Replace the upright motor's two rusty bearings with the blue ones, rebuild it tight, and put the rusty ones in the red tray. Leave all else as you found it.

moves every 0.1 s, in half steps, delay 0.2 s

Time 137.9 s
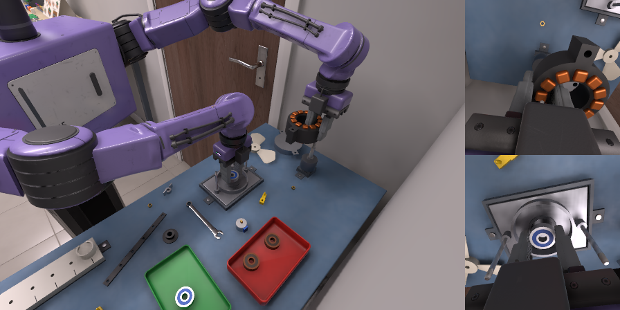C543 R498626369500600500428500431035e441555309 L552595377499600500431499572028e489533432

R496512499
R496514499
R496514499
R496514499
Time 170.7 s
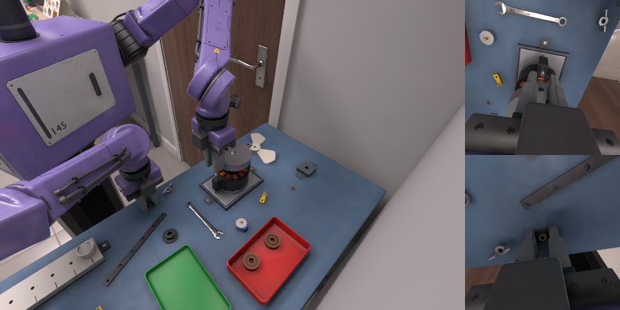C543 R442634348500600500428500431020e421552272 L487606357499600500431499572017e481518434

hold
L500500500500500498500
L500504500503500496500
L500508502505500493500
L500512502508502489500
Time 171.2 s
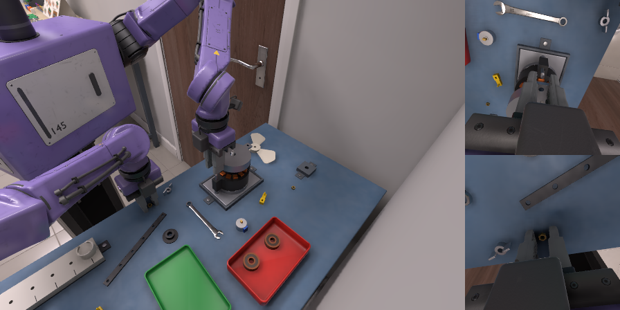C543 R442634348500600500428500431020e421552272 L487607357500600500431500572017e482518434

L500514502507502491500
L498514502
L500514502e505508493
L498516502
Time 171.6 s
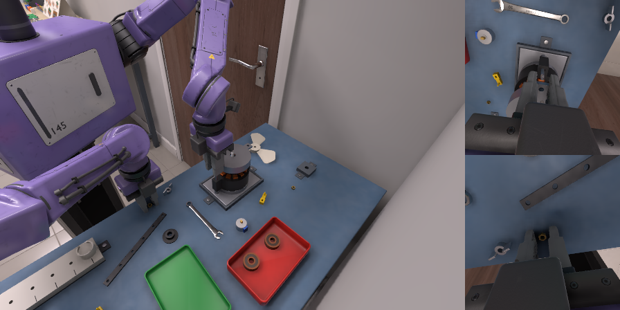C543 R442634348500600500428500431020e421552272 L487608358504600503431500573017e481517432

L500516500
L500516500
L500516500
L500516500
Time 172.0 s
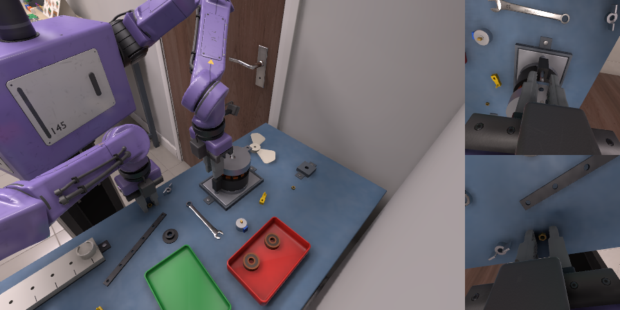C543 R442634348500600500428500431020e421552272 L487611358504600504432500573017e482518431

L498516500
L500516500
L500516500
L500516500
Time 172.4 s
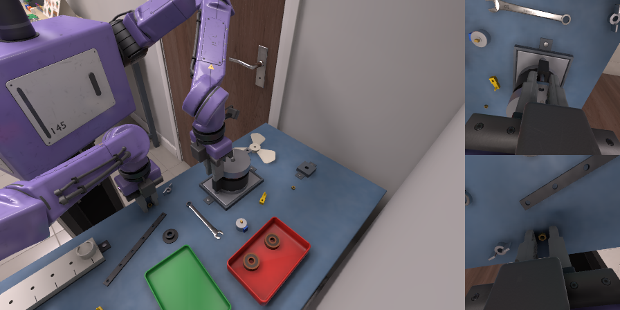C543 R442634348500600500428500431020e421552272 L487613358504600504432500573017e482519430

L500514500
L500510500
L500506500
hold
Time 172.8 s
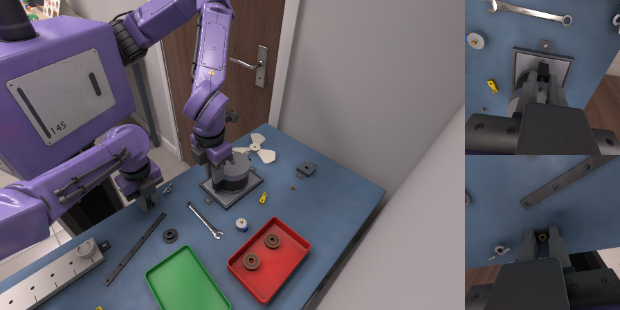C543 R442634348500600500428500431020e421552272 L487616358504600504432500573017e483520429

hold
R500500500500500502479 L500502500500500500514
hold
hold
hold
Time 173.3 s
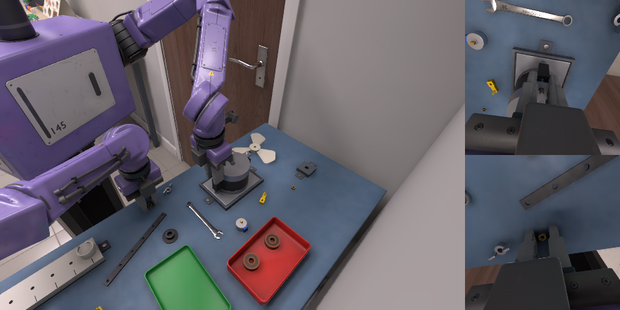C543 R442634348500600500428500431012e421552272 L487616358505600504432500573020e483520429

R500498500 L500498502
R500492500 L500474502
R502480500 L502444500500498500500
R518452505500518500500 L524428503500476500500e483470522
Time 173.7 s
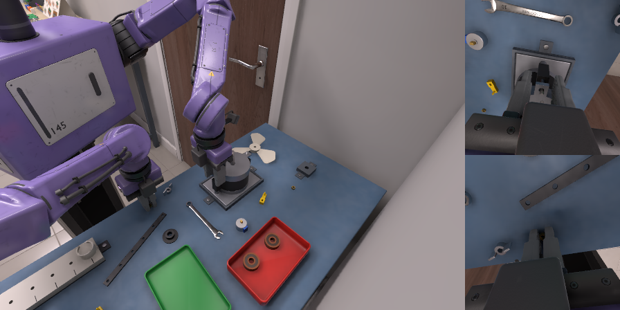C543 R442634348499600500428499431008e421552272 L487616358504600504432500573031e483521429

R539422510500540500500 L553430508498446502500e485474520
R570402516500564500500 L599454512498408502500e492486511
R602394523500578500500 L641482518496378501500e501500496
R625400528500586500500 L673512523496356501500e509518479
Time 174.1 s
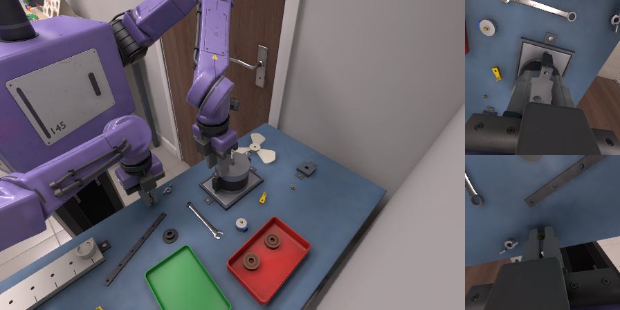C543 R445627349500600500421500438008e421550272 L490607358504600504422500563031e481517431

R639408532500590500500 L686534525496346501500e517534464
R646418535500590500500 L688552525494342499500e525550451
R650428536500590498500 L684568525494342497500e529568441
R641448534500582498500 L665590522495346495500e531584436
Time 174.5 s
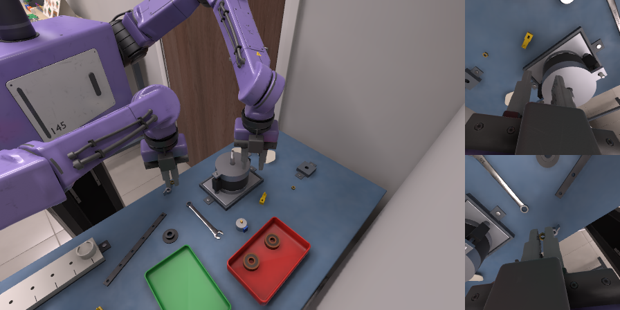C543 R462613353499600500403499477008e425545277 L514608361499600503400499498031e482518430

R625468530500572498500 L641608518497354495500e528596435
R590496521500552498500 L597606512497388495500
R553518512 L557588508499428496500
R524526503 L524558503
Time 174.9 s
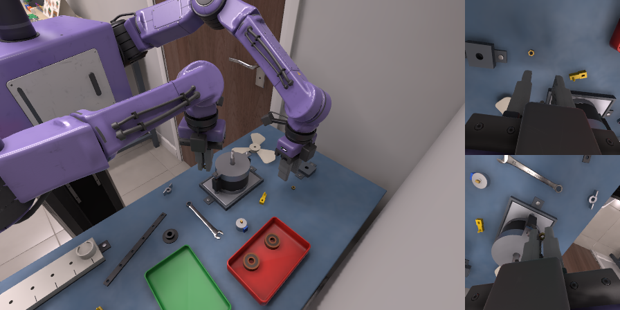C543 R483605358499600500402499518008e432543289 L538621364498600501430499428031e486529421

hold
hold
hold
hold
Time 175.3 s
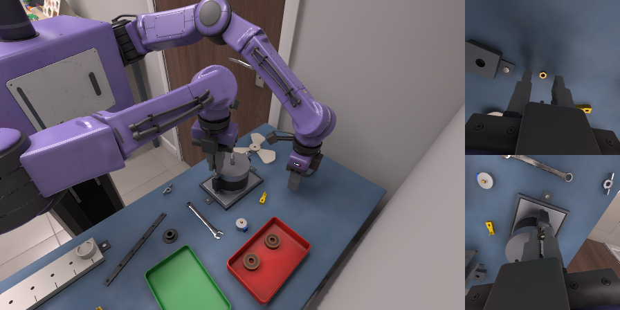C543 R487608359500600500404500527008e435545293 L543630365500600500448500415031e488537416

hold
R498506500 L500508498500502500489
R496510499500492500500 L500514498
R496512497500454500500 L500524498
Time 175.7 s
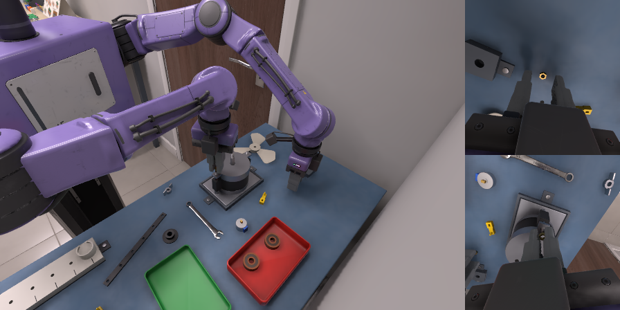C543 R488608359500600500404500527008e435546293 L543630365500600500448500414031e488538416

R498510498500408500500 L500528498500502500500
R500506498500370500500 L500524500
R500504500500348500500
R500504500500340500500
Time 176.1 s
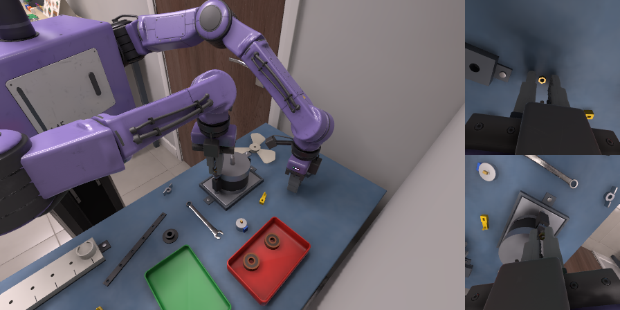C543 R487610358500600500400500504008e435546293 L543633365500600500447500415020e488540415

R500504502500336500500
R500504500500336500500
R500504500500334500500
R500504500500334500500
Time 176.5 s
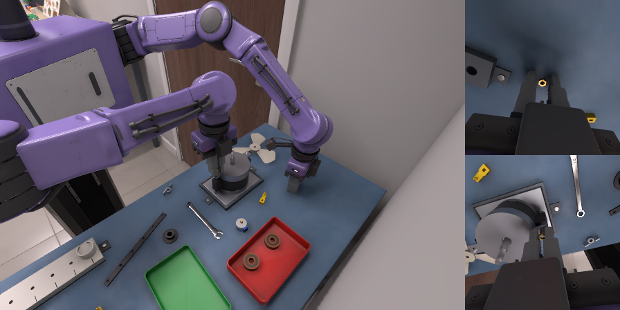C543 R487611359500600500428500431008e435543294 L543635365500600500447500415020e488541415

R500504500500342500500
R500506500500380500500
R500510500
hold
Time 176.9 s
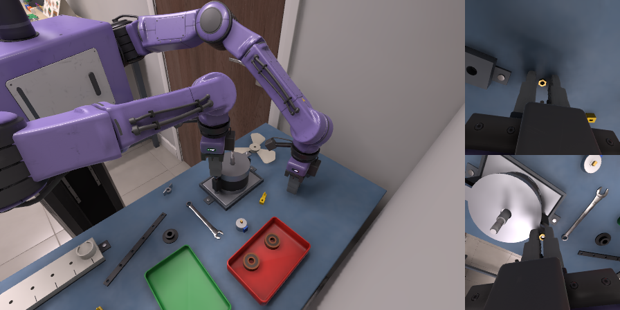C543 R487611359500600500502500400008e435540295 L543635365500600500447500415020e488541415

hold
hold
hold
hold
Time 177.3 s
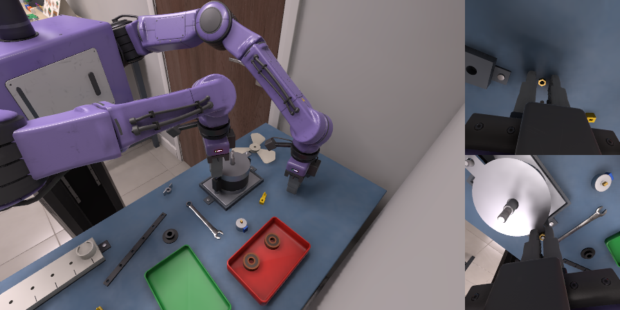C543 R487612359500600499524500403008e435540295 L543635365500600500447500415020e488541415

hold
hold
L502500498
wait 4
L502500500500500500479
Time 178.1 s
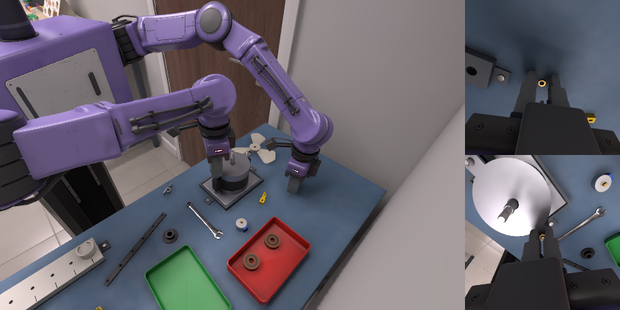C543 R487612359500600499524499403008e435540295 L543635365500600500447500415020e488541415

hold
hold
hold
R502504500500526500500e501512496 L500496500
R502504500500572500500 L500486500
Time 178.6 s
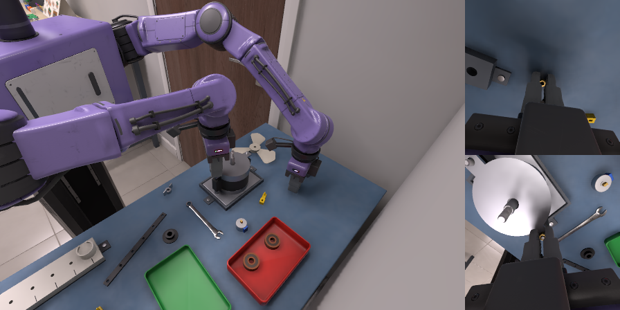C543 R487612359500600499524499403008e435540295 L543635365500600500447500415009e488541415

R502504500500618500500 L501458504500514500500
R502504500500650500500 L506418513500540500500
R500504500500664500500 L514380526500568500500
R500504500500670500500 L526352544500590500500e495442566
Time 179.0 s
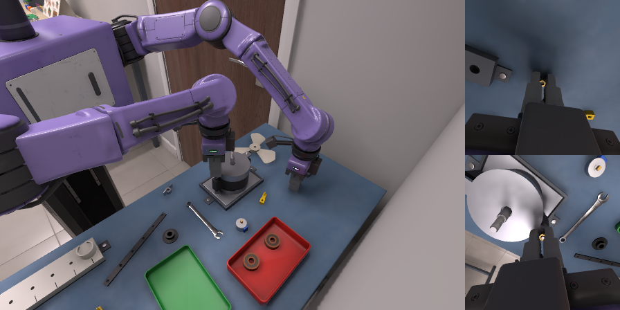C543 R487612359500600499491499400008e435541295 L543632365500600500445500416009e488540415

R500504500500670500500 L532350557502596500500e496452570
R500504498500672500500 L535362566502590500500
R500504498500672500500 L528394557502572500500
R500504498500672500500 L521432539502546500500
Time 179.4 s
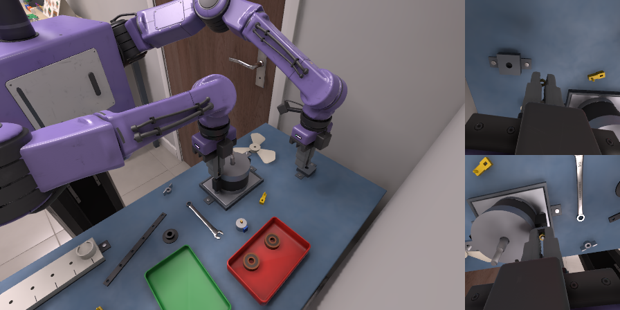C543 R487612359500600500420500440008e435544294 L547612371501600500416500446009e487532423

R500504498498672500500e503528496
R500504498498672500500
R500504500498674500500 L502496500
R498504500500674500500
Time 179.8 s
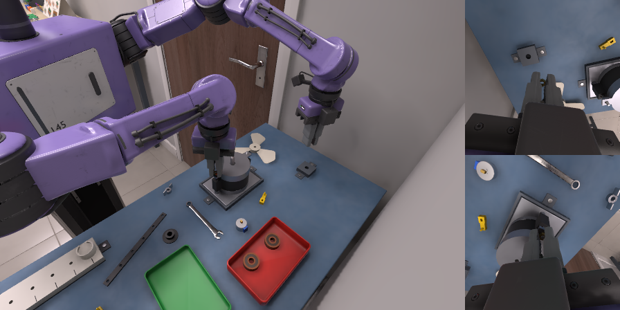C543 R487612359500600500402500521008e435547293 L550601377501600500405501469009e487528430

R498504500500674502500
R498504500500672500500
R498504500500672500500
R498504500500672500500
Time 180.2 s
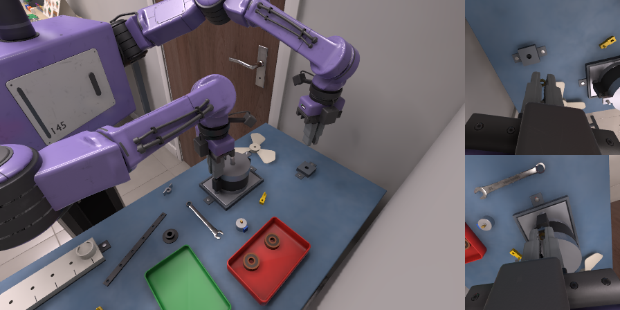C543 R487612359500600500452500588008e435551293 L550600377501600500405501470009e487528430

R498504500500674502500e500542500 Le500500500
R498504500500674502500
R498504500500674502500
R500504500500672500500
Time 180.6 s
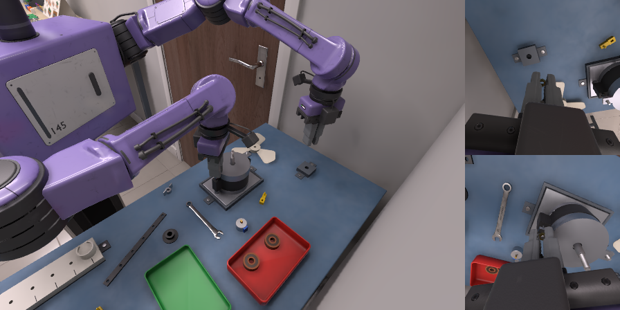C543 R487612359500600500535500594008e435555292 L550600377500600500405501470009e487528430

R500504500500672500500
R500504500500672500500
R500504500500674502500
R500504500500674502500
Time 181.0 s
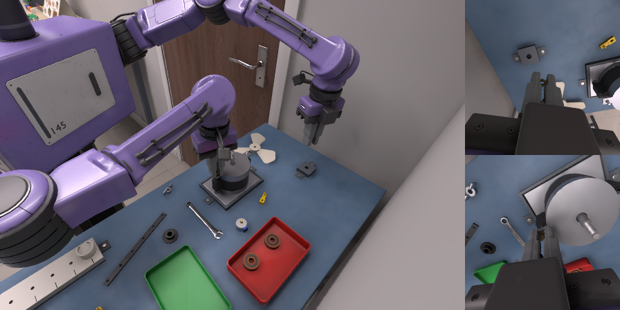C543 R487612359500600500594500534008e435561293 L550600377501600500405501470009e487528430

R500506500500674502500
R500506500500672500500
R500506500500646500500
R500506500500602500500
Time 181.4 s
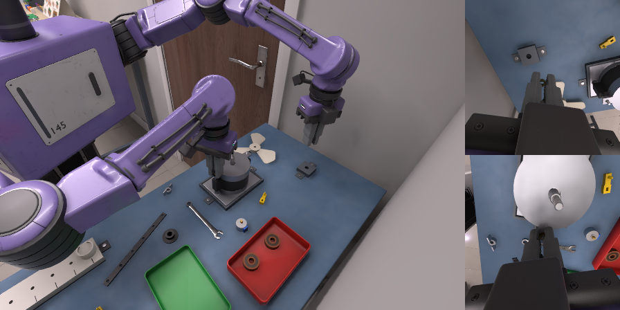C543 R487612359500600500587500451008e435566293 L550600377501600500405501470009e487528430

hold
hold
hold
hold
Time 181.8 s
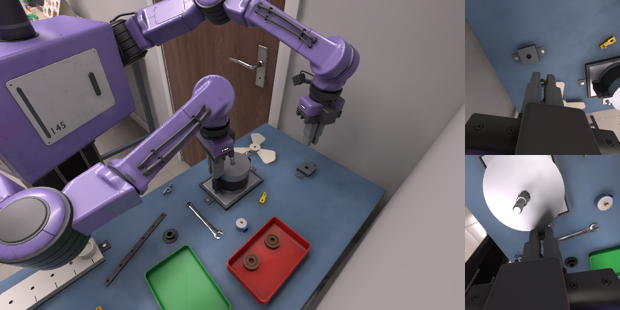C543 R487612359500600500551500414008e435571294 L550600377501600500405501470009e487528430

hold
hold
R500500500500500500500
hold
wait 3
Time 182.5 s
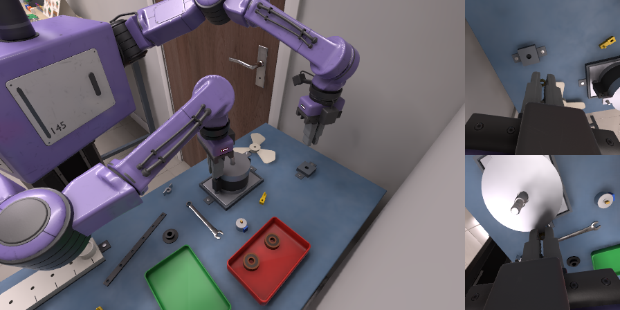C543 R487612359500600500549500413008e435571294 L550601377500600500405501470009e487528430

hold
hold
hold
R500500500500500500511
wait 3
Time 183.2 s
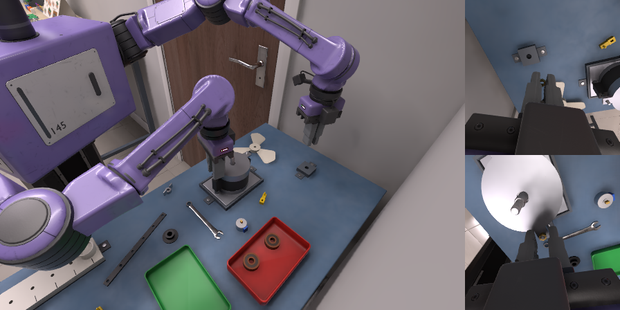C543 R487612359500600500549500413019e435571294 L550600377500600500405501470009e487528430

R500498500500490500500
R500494500500448500500
R500490500500402500500
R500492500500362500500
R500494500502342500500
R500498500502334500500
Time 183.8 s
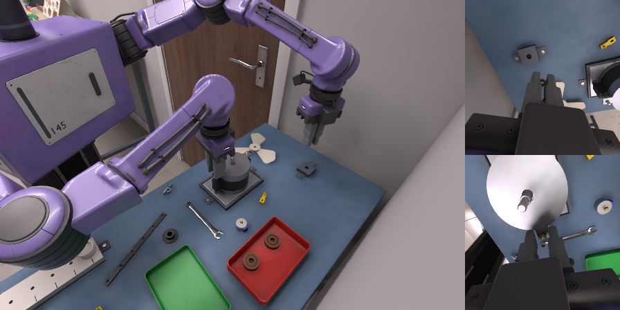C543 R487612359500600500564500423019e435569294 L550601377500600500405501470009e487528430

R500498500502332500500
R500498500500332500500
R500498500500330500500
R498500500500330500500
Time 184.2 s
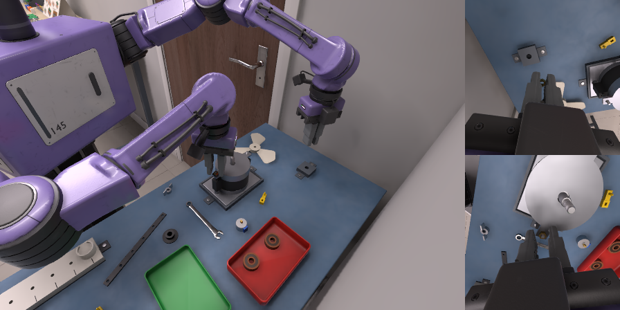C543 R487611359500600500600500493019e435563293 L550601377500600500405501470009e487528430

R500500500502330500500
R500500500502330500500
R500498498502330500500
R500500498502330500500
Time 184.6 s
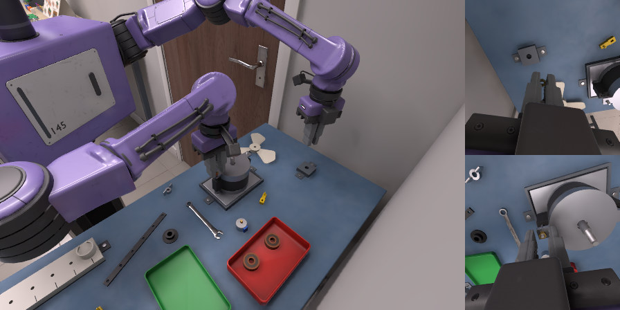C543 R487611359500600499571501571019e436557293 L550601377500600500405501470009e487528430

R500498500502330500500
R500500500502330500500
R500500500500330500500e499478504
R500500500500330500500
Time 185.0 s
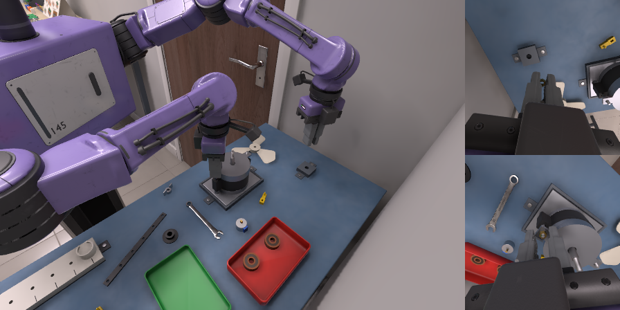C543 R487611359499600500493500600019e435552293 L550601377500600500405501470009e487528430

R500500500502330500500
R500498500502330500500
R498498500502330500500
R498498500502330500500
